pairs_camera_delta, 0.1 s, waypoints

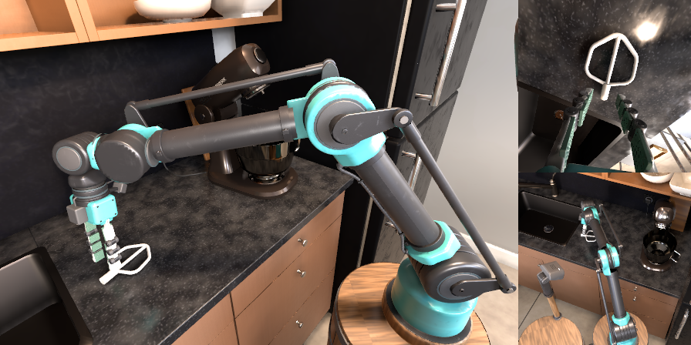R -359 197 644, -3 93 37, 89 20 -42, 46. Camera 541, -5 -86 -51

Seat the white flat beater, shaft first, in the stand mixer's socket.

position x=+0 y=+16 z=+5 rotation rx=-0.1 ry=+0.9 rz=+0.5
